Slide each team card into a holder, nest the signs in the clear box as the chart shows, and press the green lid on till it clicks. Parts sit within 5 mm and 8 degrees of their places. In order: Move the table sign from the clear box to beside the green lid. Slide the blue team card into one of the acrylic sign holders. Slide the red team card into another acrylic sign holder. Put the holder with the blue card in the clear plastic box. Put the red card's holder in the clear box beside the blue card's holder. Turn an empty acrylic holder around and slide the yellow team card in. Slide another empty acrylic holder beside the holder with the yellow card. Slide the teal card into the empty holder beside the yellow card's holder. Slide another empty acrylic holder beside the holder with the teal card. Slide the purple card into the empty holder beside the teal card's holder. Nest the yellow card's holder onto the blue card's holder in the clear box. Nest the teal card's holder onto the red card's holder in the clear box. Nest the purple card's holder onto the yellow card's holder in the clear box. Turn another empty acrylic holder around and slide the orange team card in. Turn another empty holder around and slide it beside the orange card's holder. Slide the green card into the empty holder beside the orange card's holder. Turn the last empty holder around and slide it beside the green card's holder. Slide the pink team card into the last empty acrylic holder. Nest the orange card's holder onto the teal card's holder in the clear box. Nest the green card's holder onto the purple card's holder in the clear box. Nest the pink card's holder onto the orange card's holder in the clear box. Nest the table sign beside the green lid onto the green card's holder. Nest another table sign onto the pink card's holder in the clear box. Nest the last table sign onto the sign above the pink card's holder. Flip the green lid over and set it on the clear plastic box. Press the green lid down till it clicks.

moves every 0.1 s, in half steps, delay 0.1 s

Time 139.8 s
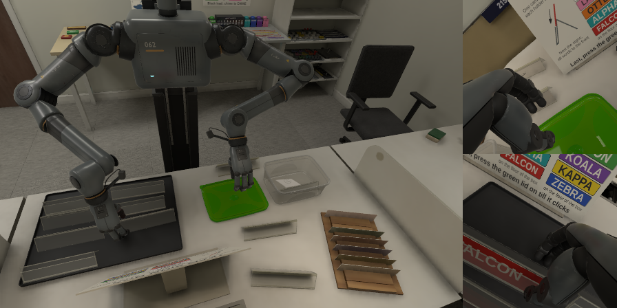C542 R420694366509594533531529409042t517518624i526576625m506576624r487540567e346616433 L509667395499600502467498595039t517481623i526426625m506425625r485425621e571606477

L399502461e444556416
L399502461e437550417
L399502461e429544420
L399502461e424534427
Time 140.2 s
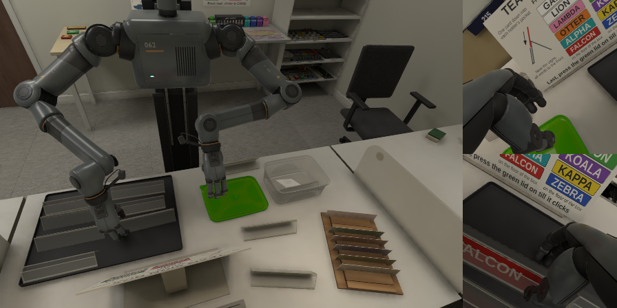C542 R420694366509594533531529409042t517518624i526576625m506576624r487540567e346616433 L488667387500600502468498595039t517481623i526426625m506425625r485425621e557617459

L399502461501498503500e420526431
L400504464e415520436
L403512466e415518442
L417538470e423518462
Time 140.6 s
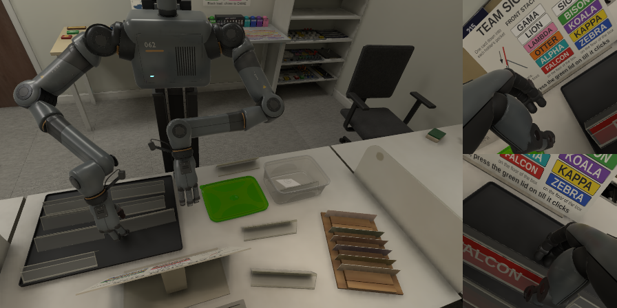C542 R420694366509594533531529409042t517518624i526576625m506576624r487540567e346616433 L466669379499600503467497594039t517481623i526426625m506425625r485425621e539622445

L439566476e435520478
L463578485e456520495
L486574493e473518505
L498544499
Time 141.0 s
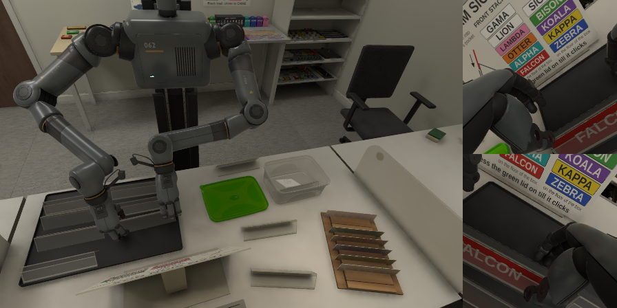C542 R419694366509594533531529409042t517518624i526576625m506576624r487540567e346616433 L456683375499600503467497594039t517481623i526426625m506425625r485425621e528626442

L504516502
L502502501
L500500500500500500500
L500500500
